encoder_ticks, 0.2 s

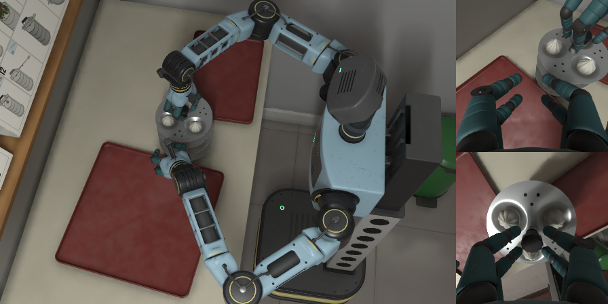R joints 99 29 -87 83 -83 98 -2, 519 -118 958, 0 -1 -100, -55 -83 1, 31, tips 19 -23 131, 19 24 131, -19 23 131, -19 -23 131. L joints 84 48 -83 110 -99 46 -82, 539 35 951, 42 -61 -67, -82 -57 0, 28, tips 19 22 131, 19 -22 131, -19 -23 131, -19 23 131. Torso joints 608. Base. Camera 305 699 2390, 4 -44 -90, -99 -14 3
3170,2384,1055,2998,1098,3163,2029,31,19,-23,131,19,24,131,-19,23,131,-19,-23,131,3004,2598,1109,3300,924,2576,1117,28,19,22,131,19,-22,131,-19,-23,131,-19,23,131,608,0,0,2048

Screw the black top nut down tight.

3159,2383,1072,2997,1088,3174,1563,31,19,-23,131,19,24,131,-19,23,131,-19,-23,131,3004,2598,1109,3300,924,2576,1117,28,19,22,131,19,-22,132,-19,-23,131,-19,23,131,608,0,0,2048
